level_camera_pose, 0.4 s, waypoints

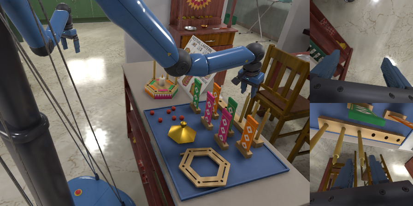R 445 507 825, 26 94 23, -66 0 76, 37. L -501 490 1259, 0 100 0, -87 0 49, 94. Base. Camera 1535, 2 57 82, 100 -3 0
R611627456526594523434500576037 L375623565500600500413500549094 B500500500

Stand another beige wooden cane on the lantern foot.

R615639460526594523434500576037
